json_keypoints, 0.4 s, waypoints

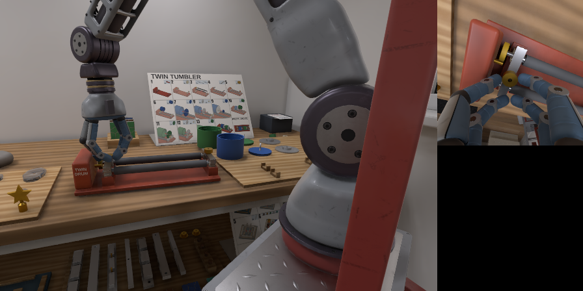R 786 114 79, -9 1 -100, -18 -98 1, 24, tips 18 -20 147, 18 20 147, -18 8 143, -18 -9 143. Base. Camera 205 420 290, 60 -75 -28, -78 -63 3
{"arm": {"points": [797.0, 112.5, 198.4, 790.5, 135.5, 78.7, 782.4, 91.9, 79.0], "thumb": [18.3, -20.1, 146.6], "index": [18.4, 20.2, 146.7], "middle": [-18.4, 7.6, 142.7], "ring": [-18.4, -9.3, 143.2]}, "base": [0.0, 0.0, 0.000]}

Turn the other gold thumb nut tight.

{"arm": {"points": [805.3, 112.0, 199.5, 775.8, 120.9, 80.9, 804.9, 81.0, 80.9], "thumb": [18.3, -22.7, 146.7], "index": [18.4, 22.6, 146.8], "middle": [-18.4, 21.9, 146.4], "ring": [-18.4, -21.4, 145.8]}}
